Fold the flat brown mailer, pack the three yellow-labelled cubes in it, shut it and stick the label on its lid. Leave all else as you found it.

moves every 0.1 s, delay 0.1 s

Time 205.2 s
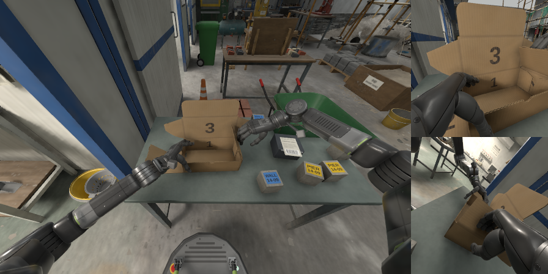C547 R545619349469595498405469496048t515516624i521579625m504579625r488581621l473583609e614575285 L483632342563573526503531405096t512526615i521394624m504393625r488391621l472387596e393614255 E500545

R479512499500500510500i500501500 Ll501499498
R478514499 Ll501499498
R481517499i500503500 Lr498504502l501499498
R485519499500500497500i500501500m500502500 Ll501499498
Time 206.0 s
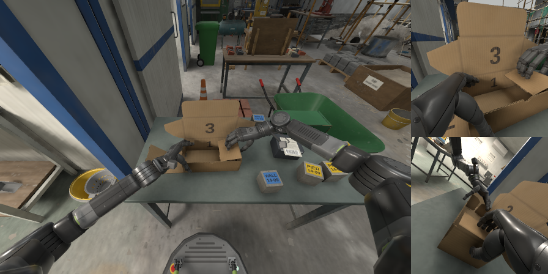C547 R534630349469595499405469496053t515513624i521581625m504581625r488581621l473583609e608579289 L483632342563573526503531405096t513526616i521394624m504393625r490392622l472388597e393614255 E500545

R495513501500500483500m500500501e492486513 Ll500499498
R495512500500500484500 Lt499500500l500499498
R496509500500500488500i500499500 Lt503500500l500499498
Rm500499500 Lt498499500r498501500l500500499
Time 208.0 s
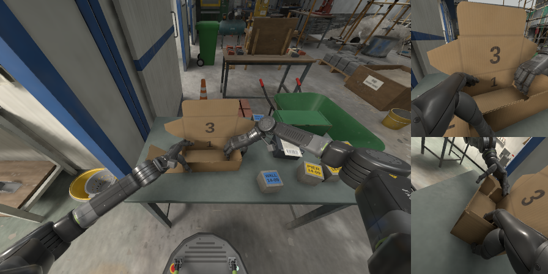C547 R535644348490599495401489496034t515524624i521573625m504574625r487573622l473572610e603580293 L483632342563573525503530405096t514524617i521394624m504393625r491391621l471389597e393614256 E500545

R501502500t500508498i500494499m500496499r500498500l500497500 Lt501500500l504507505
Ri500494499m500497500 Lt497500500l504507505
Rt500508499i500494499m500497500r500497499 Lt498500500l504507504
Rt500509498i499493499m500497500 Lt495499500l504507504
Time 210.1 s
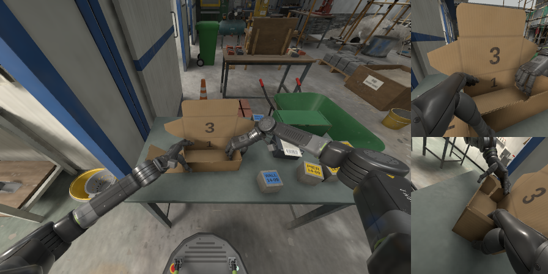C547 R536645349490599494401490495020t515529626i522565627m504565624r486565623l472569610e603580293 L483632342563573526503531405096t514522617i521394624m504393625r491390621l472396602e393614256 E500545

Ri499488497m500489494 Lt499500500l506507502
Rt503526492i499492498m501492494r501493497 Ll506506502
Ri499495499m500495497r500496499 Lr494502501
Lt497499500
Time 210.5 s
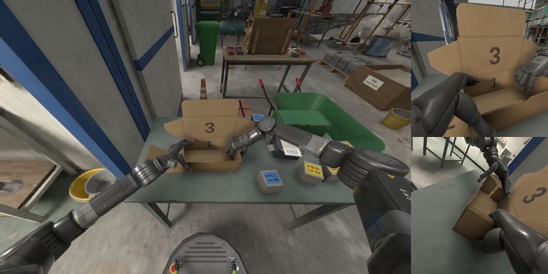C547 R536645348491599494401490495012t515532626i522559626m504559621r487559621l472569610e603580293 L483632342563574526503531405096t517523617i521394624m504393625r491390621l472396602e393614256 E500545

R496500500500501501500 Lr494503501
Lt494499500l507505502
Lt494499500
Lt495499500
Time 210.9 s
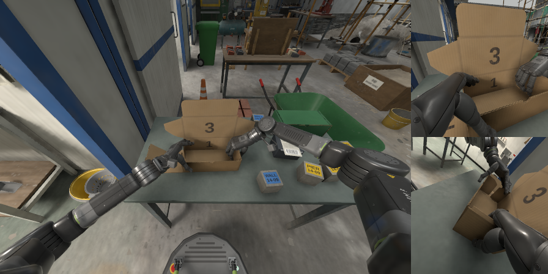C547 R536645348491599495401491495012t515532626i521559626m504559622r487559621l472569610e603580293 L483632342563574525503530405096t514522617i521394624m504393625r491391621l471395602e393614256 E500545

hold
Lt498499500l508505502
hold
Lt499499500r494503501l508504501
Ll507503501
Rt502520494i500497499m500494499r501498500 Lt500499500
Rt502525491i499488496m501489494r502488494 Lt501500500r494503501
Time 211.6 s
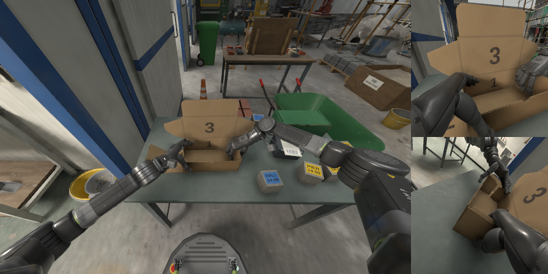C547 R536645348491599495401491495012t515532626i521559626m503559622r487559621l472569610e603580293 L482632342563573526503531405096t514521618i521394624m504393625r491391621l472395602e393614256 E500545

Rm501489493 Ll507502500
Ri499490496r501490495 Lt498500500
Rt503526491i500494498m501493496r501493497 Lt501500500r494503501
Lt497499500l507503500
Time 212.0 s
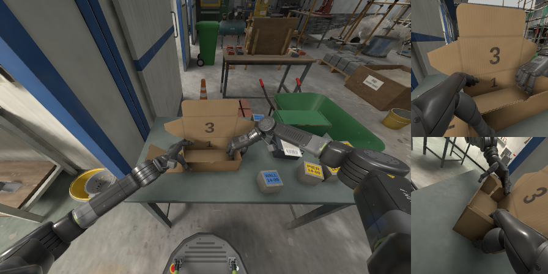C547 R536645348491599494401491495008t515532626i521555625m504555620r488555619l472569610e603580293 L482632342563573526503531405096t515521618i521394624m504393625r491391620l471395601e393614256 E500545

Ri500494498r501494497 Lt499499500r494503502
R497500500 Lt496498501
Lt495498501l508505502
Lt496499501r494504502
Lt496499500r494505502
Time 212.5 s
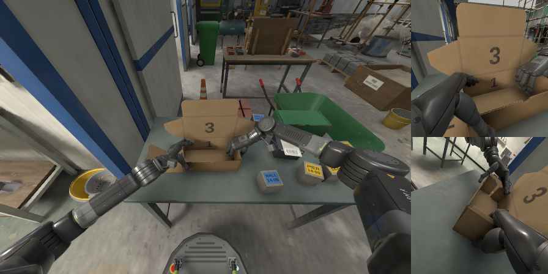C547 R536645348491599495401491495008t516532626i522555625m505555620r488555620l472569610e603580293 L482632342563574526503531405096t513520618i521394624m504393625r491390621l471395601e393614256 E500545

Lt497500500l507504502
hold
Lt497501499
Lt497501499r495505501
Ll506503501
R497501500 Lr495505501
R497503500 Lt498500500
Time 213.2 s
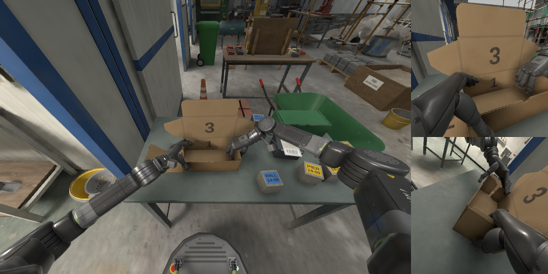C547 R536645348491599495401491495008t516532626i522555625m505555620r488555619l472569610e603580293 L482632342563573526503531405096t512522617i521394624m504393625r491392621l471395602e393614256 E500545

R497505500 Lr495504502
R497507500
R497509500 Ll506503501
R497511500 Lr495504502
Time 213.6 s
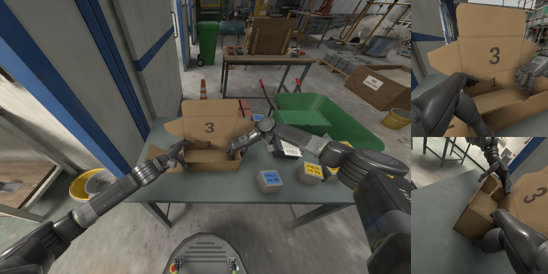C547 R536645349491599496401491495006t516533626i522554625m505554619r488553619l472569610e603580293 L482632342563573525503531405096t512523617i521394624m504393625r490391621l471395601e393614256 E500545

R497512500
R497514500
R497514500 Ll506503501
R497514499i499494498
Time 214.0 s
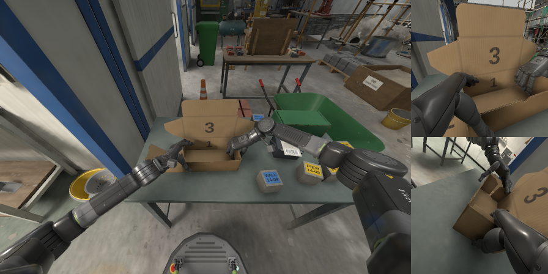C547 R536646350491600497401491495005t517533626i521552624m505552618r488552618l472569610e603581294 L483632342563573525503531405096t512523617i521394624m504393625r490391621l471395601e393614257 E500545

Ri499493497m500494496r500496498
Rm500493496 Ll506503501
Rm500493496
Lr495505502
hold
R498515499
R498516499
R498518499
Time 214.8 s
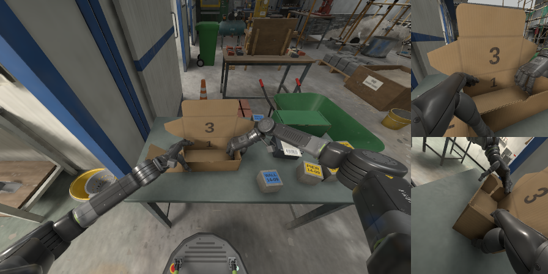C547 R536646350491600497401491495004t517532626i521551624m504551618r488551618l472569610e603581294 L483632343563573525503531405096t512523617i521394624m504393625r490391621l471394601e393614257 E500545

R498519499 Lr496506502
R498519499
hold
Lt498499500
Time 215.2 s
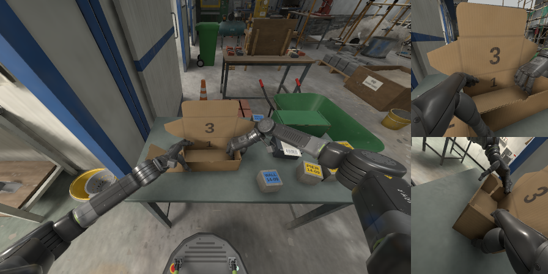C547 R536646350491600498401491495004t518532626i521551624m504551617r488551617l472569610e603581294 L483632343563573525503531405096t511523617i521394624m504393625r490392621l471395601e393614257 E500545

Lr496504501
hold
hold
R498519498 Lr496503501
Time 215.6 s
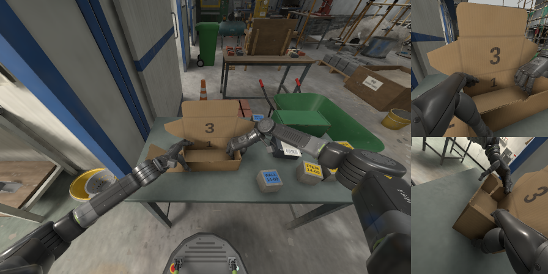C547 R536646350491600498401491495004t518531626i521551624m504551617r488551617l472569610e603581294 L483632343563573526503531405096t511522617i521394624m504393625r490393621l471395601e393614257 E500545

R498520498
R498521498 Lr496502501
hold
hold
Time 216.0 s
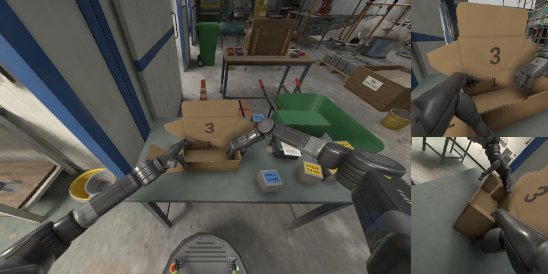C547 R536647351491600498401491495004t518531626i521551623m504551617r488551617l471569610e602581294 L483632343563573526503531405096t511522617i521394624m504393625r490392621l471395601e393614257 E500545

Lr496502501
hold
Lr496502501
Lr496502501l505502501
Lt498499500
Lr496502501
hold
Ll505501500
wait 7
Lr497502501
hold
hold
hold
hold
hold
hold
Lt500499501r496503501
Ll505501500
hold
Lt499500500
hold
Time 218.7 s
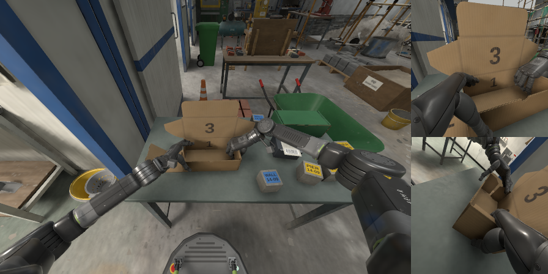C547 R536647351491600499401491495004t518531626i521551623m504551617r488551617l471569610e602581294 L483632343563573526503531405096t509522617i521394624m504393625r491391621l471395601e393614257 E500545

Lt499501499
hold
Lt501501499
Lt503501500
Lt501504499
Lt501505498
Lt500504498
R499519498495501501500t500519495i500496499m500496498r500498499l501500500 L500502502497500499500t501503499
R499516498496501499500t500506499i500499500m500499500r500499500l501500500e497502502 L500492501494500499500t502502500
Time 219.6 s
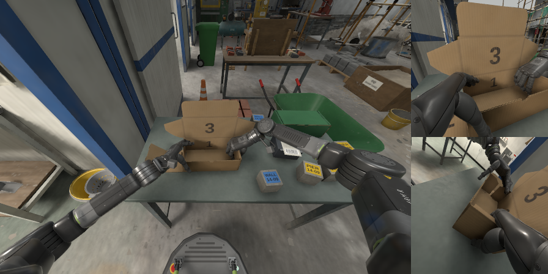C547 R536647350491600498401491495005t518531626i521551624m504551617r488551617l471569610e603581294 L483632343563573526503531405096t511528615i521394624m504393625r491391621l471394601e393614257 E500545

R499512498497501498500t500499500i500501500m500501500r500501500l500501500 L500481501490500499500t500501500
R500508498498502496500t500499500i500502500m500502500r500502500l500502500 L499473500489501500500t499501499
R500504498499502496500t500499500i500502500m500502500r500503500l500503500 L498472499490502502500t500502498l502501500e489476523
R501501498499501495500t500499499i500503500m500502500r500503500l501503500 L495476499494505506500t503496502r501499500l499500500
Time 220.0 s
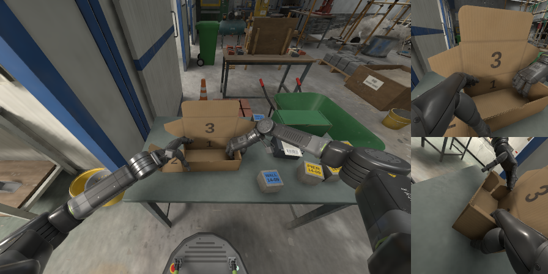C547 R536646349495600500400495497009t518528626i521553624m504553618r488553618l471571610e604578292 L482623340563576515502518402096t511528615i521394624m504393625r487394622l475396602e390607262 E500545

R501498498499500495500t499494499i500509501m500508503r500507501l501506500 L493480500497509509500t503490506l498499500
R500497498500500496500t498491498i500515501m500512504r500514503l501511500 L491484500500512511500t500488506l498500501
R499497498500500497500t498488499i500518501m500520506r500520503l501515500 L490486500501513512500t501491504l499502501
R499497499500500497500t498487499i500520501m500522505r500521502l501514498 L489488499502513514500t501494503r499501500l499500500
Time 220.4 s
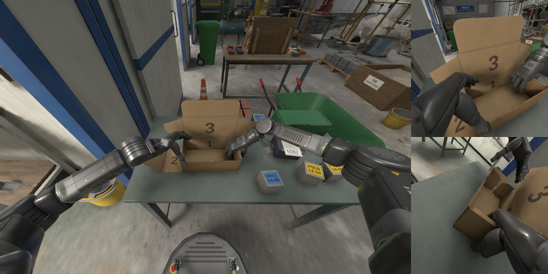C547 R536646348501600500400501497038t516518625i521571625m504571624r488571621l472587610e604577293 L478617340552586505484515403096t514516622i521394624m504393625r488392622l472397603e385597269 E500545

Rt499485500i500520501m500523503r500516502l501512497 L489487499503514514500
R500498499500500498500t499484500i500519500m500520501r500516501l500512495 L490487499503514514500t501498501l500500501
R500499499500500498500t500487500i500515500m500518500r500516500l500510496 L490488499502514514500l500501501
R500499499500500497500m500510500l500507496 L490488499502514514500l500501500
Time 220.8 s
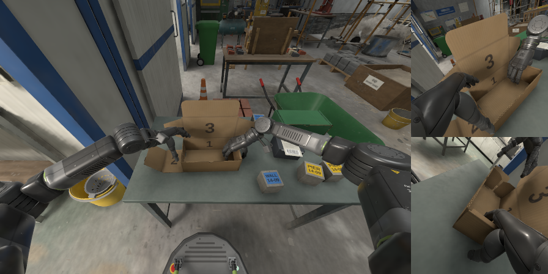C547 R536645348504600500400504497081t515500625i521594626m504597626r488593622l472600605e604576293 L473612340534594500463513408096t515513623i521394624m504393625r487394622l472397603e383588274 E500545

Rm500503500l500502499 L489488499503514514500l500499499
R500498499500500498500m500498500l499500500 L489488499503514514500
R500499498500500498500l500498501 L488489499502514514500
R499499498500500498500l500497502 L486490499502514513500
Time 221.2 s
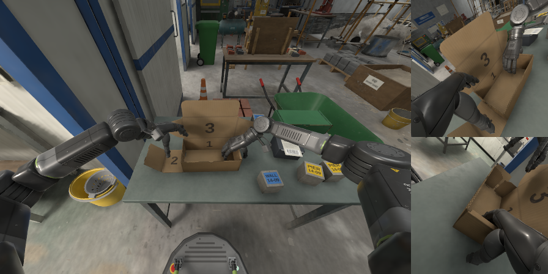C547 R536645348507600500400507497083t515498625i521596626m504597626r488596622l472599605e603575294 L468608339516599498444507417096t515513623i521394624m504393625r487393622l473399604e383581278 E500545

R500499499500500498500l500497501 L484491500502515512500
R500498499500500498500 L480492500502515512500
R500498499500500498500 L476494500501516511500
R499499499500500498500 L467497500499517509500
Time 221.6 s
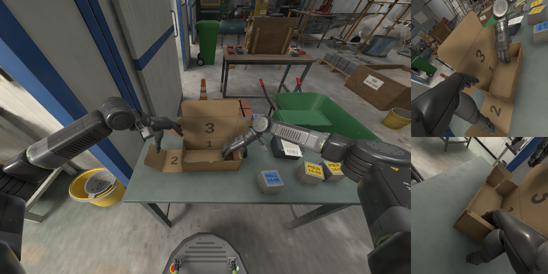C547 R536645348510600500401510497083t515498625i521596626m504596626r488596622l473594607e603574294 L461606340502600498429500429096t515513623i521394624m504393625r487393622l473399604e381576278 E500545

R499499500501500497500 L460500501498518507500
R500499499 L452503502497518506500
R500499499500500498500 L449505502497519506500
R501501499500500498500 L448506501497519506500
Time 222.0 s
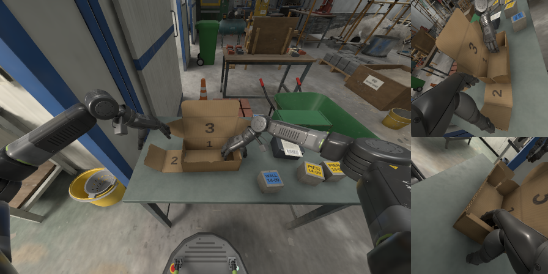C547 R536645348513599500401513497083t515498625i521596626m504596626r488596622l473593608e602573295 L443607340492600496415491449096t515513623i521394624m504393625r487393622l473399604e377573274 E500545

R500503499 L453505501497517505500e493492492
R500506499 L471502500498511503500
R501510498 L488500500
R501510498
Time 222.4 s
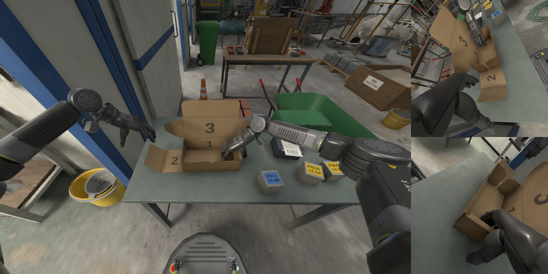C547 R536645349513599501401513497082t515498625i521596626m504595625r488596622l473593608e602574296 L430608341487599495408486463096t515513623i521394624m504393625r487393622l473399604e375571272 E500545

hold
Ri500500499
Rt499500499m500502500
Rt499500500m500503501
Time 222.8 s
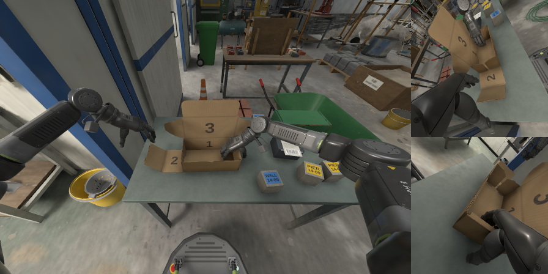C547 R536646349511599501401511497082t515498624i521595625m504594625r488596622l473593608e602574296 L430609341487599495408486463096t515513623i521394624m504393625r487393622l473399604e375571272 E500545

hold
Ri499501500m500504501
L502498500
Rm500505501
hold
Rm500505502 L500499500
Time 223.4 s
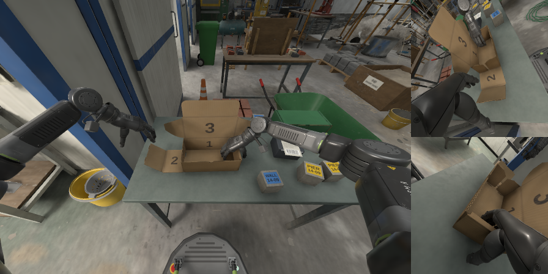C547 R536646349511599501401511497082t515498624i521596625m504594625r488596622l473593608e602574296 L430608341487599495408486463096t515513623i521394624m504393625r487393622l473399604e375571272 E500545

Ri499501501
Rm500506502
Lt507496502i501497499
Rt501500500 Lt537473501i502488494m500491498r500496499l499496498
Rm499507501 Lt557443487i504473483m500477494r499485494l497494497
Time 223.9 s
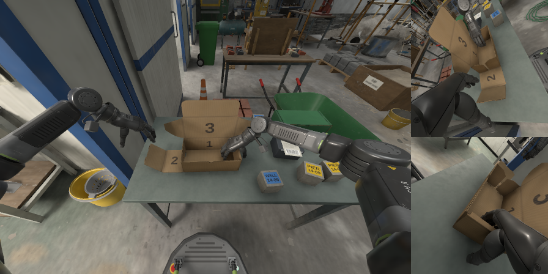C547 R536646349511599501401511497083t515498624i521596626m504594625r488596622l473593608e602574296 L430608341487599495408486463096t529505625i522390623m504391625r487392622l472398604e375571272 E500545

Lt549419467i505468476m501464484r497475487l493488491
Ri500500499 Lt509415454i504476481m501471485r496472482l490483485
Rm499508501 Lt481439464m501483488r497482487l491485485
Lm500492493r498490491
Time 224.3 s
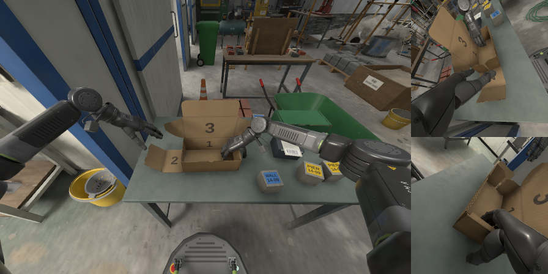C547 R536646349511599501401511497082t515498624i521596625m504594625r488596622l473593608e602574296 L430608341487599495408486463036t569407581i527360601m505354609r483361604l463383592e375571272 E500545

Lt489490494i500500499m500493494r499494493
Rm499509501 Lt495497499i500499499m500495495
L489504496500499501500i500497496
L471511490499497502500
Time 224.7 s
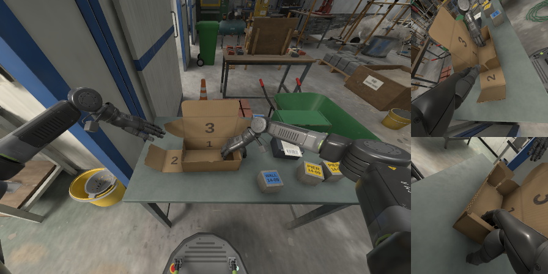C547 R536646349511599501401511497083t515498624i521596625m504595625r488596622l473594608e602574296 L429608341487599495408486463029t556397575i527357599m505348605r482356597l461380589e375571272 E500545

Rm499510501 L456517485499494503500t500499499i500498497m500501500
Rt499500499 L451519484498494503500i500498497m500501500
L453521485499494503500m500496495
Rm499510501 L457525487499495502500t501500500
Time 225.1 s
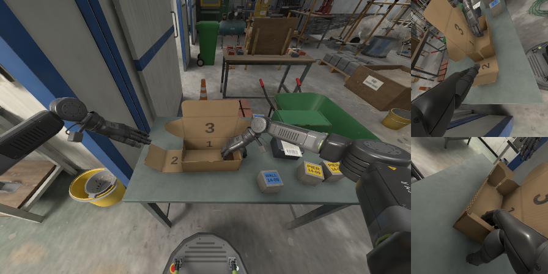C547 R536646349511599502401511497083t515498624i521596625m504595625r488596622l473594607e602574296 L411616335483598492412481456026t556396574i526359600m505352608r482356597l461380589e369569260 E500545

L464533490500495500500
Rt500500501m499511501 L470542494501496498500t499500500
L481548497503498495500t497499500m500501500
L490552499504499493500t496499500
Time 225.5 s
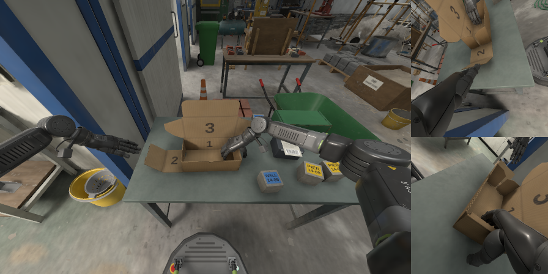C547 R536646349511599502401511497083t514497624i521596625m504595625r488596622l473594607e602574296 L399631332486599492414484452027t556396574i526359600m505350607r482356597l461380589e366570252 E500545

L502550501504501493500t499499500m500496495
Rt501500500m499512500 L511545503504503493500m500494493e506517505
L521534505504505494500
L529522507503507495500
